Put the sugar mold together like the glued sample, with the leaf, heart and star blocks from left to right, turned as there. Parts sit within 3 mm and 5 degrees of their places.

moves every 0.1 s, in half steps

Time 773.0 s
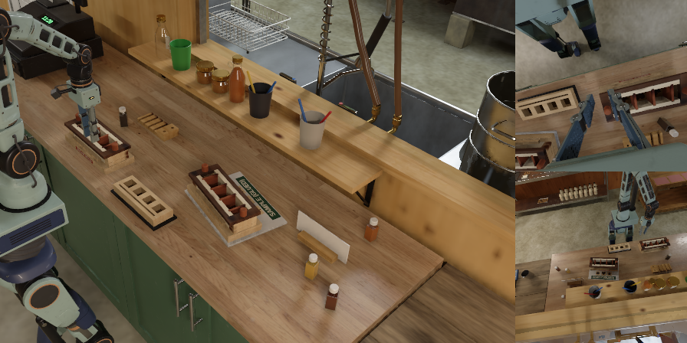C537 R371747629500600500432500573033e343627562

done
